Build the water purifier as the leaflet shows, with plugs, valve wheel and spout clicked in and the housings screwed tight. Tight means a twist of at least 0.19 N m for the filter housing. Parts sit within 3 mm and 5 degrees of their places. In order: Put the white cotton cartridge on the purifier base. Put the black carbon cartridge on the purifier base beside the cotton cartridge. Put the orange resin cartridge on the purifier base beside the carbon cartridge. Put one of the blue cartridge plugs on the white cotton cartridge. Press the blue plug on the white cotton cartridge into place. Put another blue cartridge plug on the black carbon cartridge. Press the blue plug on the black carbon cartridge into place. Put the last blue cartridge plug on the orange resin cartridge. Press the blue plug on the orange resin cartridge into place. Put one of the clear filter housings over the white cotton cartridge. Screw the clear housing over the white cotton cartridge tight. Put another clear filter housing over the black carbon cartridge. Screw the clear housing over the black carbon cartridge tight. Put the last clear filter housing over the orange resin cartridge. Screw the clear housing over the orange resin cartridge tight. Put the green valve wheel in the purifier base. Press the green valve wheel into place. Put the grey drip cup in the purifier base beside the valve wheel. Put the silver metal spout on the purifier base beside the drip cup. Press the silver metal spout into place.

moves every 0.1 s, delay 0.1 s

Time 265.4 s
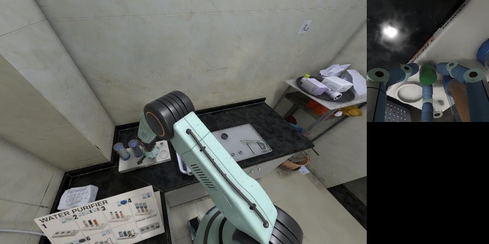C548 R450690345495599509454490588033t500475646i521512646m478512646e491556307 E484548

R501488500
R501489500
R500493501
hold
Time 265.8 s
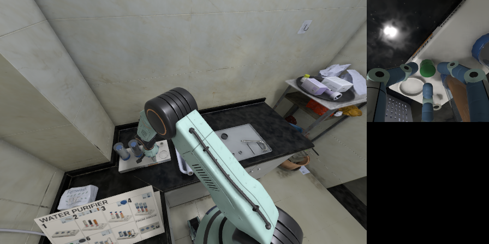C548 R450685345495599509455489588036t500474647i522513647m477513647e492553306 E484548

hold
Rt500505500i496498500m505497500
hold
Rt500505500i496498500m505497500
